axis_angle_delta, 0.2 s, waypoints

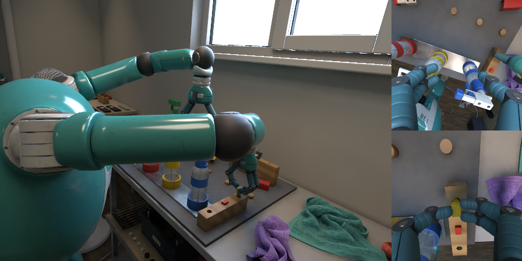R 552 -165 87, 0 0 -100, 26 -97 0, 10, tips 0 -15 128, 12 13 130, -12 13 130. L 455 -6 270, 2 2 -100, 53 -85 0, 67, tips 0 45 145, 12 -39 147, -12 -39 146. Base. Camera 85 -706 510, 44 85 -31, 90 -43 8

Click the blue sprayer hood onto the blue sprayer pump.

right position: -0.9 1.1 4.2; rotation: 0.11 0.94 -0.34 0.1; gripper: 0.0; thumb: 0.0 0.2 -0.1; index: 0.0 -0.3 -0.1; middle: 0.0 -0.2 -0.1
left position: 2.1 4.9 -2.3; rotation: 0.01 0.01 1.00 16.0; gripper: 5.2; thumb: 0.0 -0.8 0.0; index: 0.0 0.8 0.0; middle: 0.0 0.8 0.0
base: 0.0 0.0 0.0
